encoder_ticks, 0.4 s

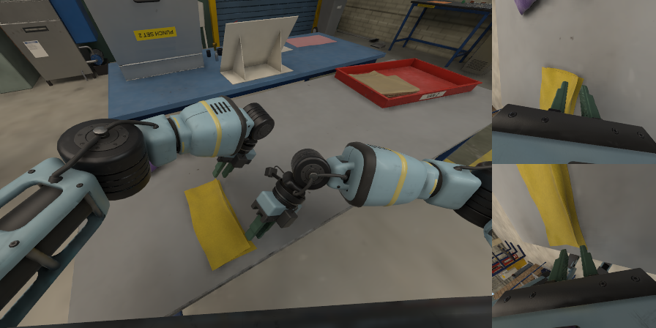R joints 100 39 -88 116 -78 62 -136, 361 -35 50, -32 53 -78, 32 -72 -62, 24. L joints 115 -6 -104 53 84 -107 79, 558 58 50, -10 52 -85, 34 -78 -52, 24. Torso joints 387. Base. Head -3 48. Camera 200 -4 488, 67 -3 -74, -5 -100 0
3190,2492,1049,3371,1166,2748,500,24,3358,1982,864,2650,3007,830,2949,24,387,0,0,2048,2014,2595

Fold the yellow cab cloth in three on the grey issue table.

3289,2467,1027,3403,1142,2823,610,24,3403,2080,909,2802,3034,884,3010,24,386,0,0,2048,2014,2595
